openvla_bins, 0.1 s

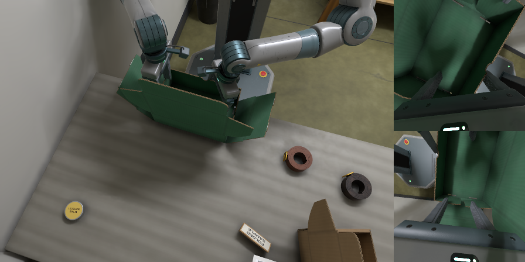R -116 -156 923, 0 37 93, -32 88 -35, 71. L 65 -110 982, -15 36 92, -30 -90 31, 110. Base. Camera 1686, 0 -38 -92

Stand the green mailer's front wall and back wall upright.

128 128 128 128 128 128 133 128 128 128 128 128 128 218 128 128 128
